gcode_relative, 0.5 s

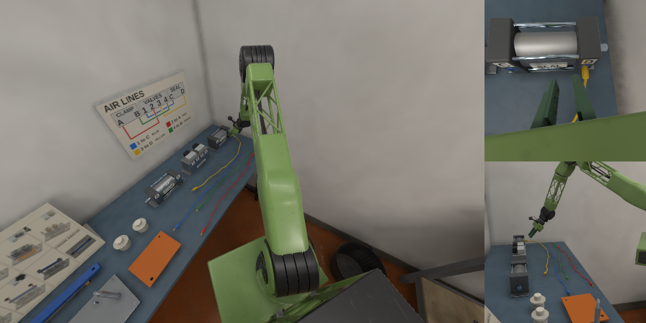R 1005 -152 98, 53 31 -79, 69 -70 19, 24. Base. Head -23 47. Camera 13 163 877, 63 -27 -73, -39 -92 0

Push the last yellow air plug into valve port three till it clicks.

G91 G1 X-94.3 Y76.2 Z2.7 A2.2 B2.4 C18.6 S24.5
